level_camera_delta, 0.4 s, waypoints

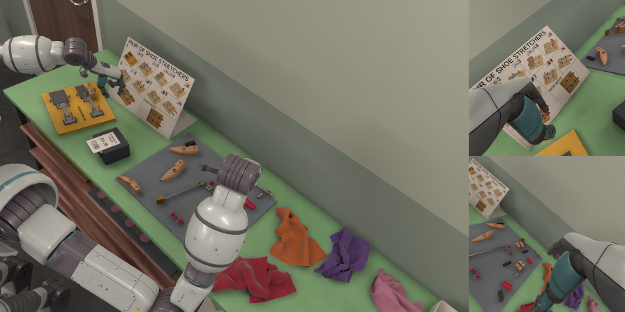R 136 942 709, 0 100 0, 46 0 89, 119, tips 21 -14 152, 30 130 154, 6 130 155. L -388 1163 1365, 1 100 1, -88 1 -47, 18, tips 22 -31 153, 23 -85 155, 9 -54 93. Base. Camera 1303, 9 74 67, 99 -13 0

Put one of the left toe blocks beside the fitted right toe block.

R500501500500500500500 L502492499500499500503t499502500i499498500m500500500 B500499500
